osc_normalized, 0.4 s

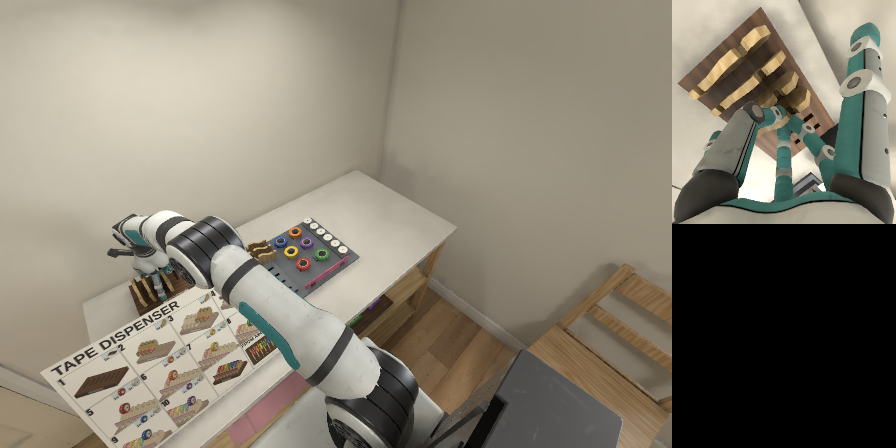R 820 183 859, 29 2 -96, -2 -100 -2, 5, tips 0 -10 146, 100 -32 140, 6 8 146, -6 8 145, -89 -29 145. Base. Camera 6 132 1599, 54 -50 -68, -67 -74 0

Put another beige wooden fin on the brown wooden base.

[0.003, -0.003, -0.015, 0.000, 0.006, 0.000, 0.90, 0.000, 0.000, 0.000, 0.000, 0.000, 0.000, 0.000, 0.000, 0.000, 0.000, 0.000, 0.000, 0.000, 0.000, 0.000, 0.000, 0.000, 0.000]
